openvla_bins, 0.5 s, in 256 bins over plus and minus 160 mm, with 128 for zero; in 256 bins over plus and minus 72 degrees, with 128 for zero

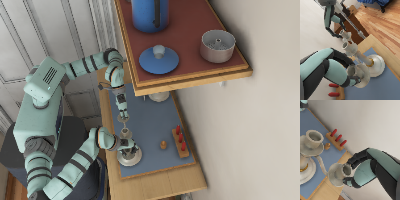R -92 222 1155, 3 62 78, 97 -20 13, 19, tips 5 23 103, 19 57 105, 5 52 104. L -130 68 1283, 3 63 78, -38 -72 59, 24, tips 12 -19 105, 20 -56 105, 5 -56 105. Base. Camera 1273, -3 -63 -78

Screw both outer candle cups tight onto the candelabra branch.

127 128 128 128 126 126 88 123 120 129 129 135 129 128 134 128 129 128 129 128 125 125 103 127 139 129 129 121 129 128 121 129 128 128 128
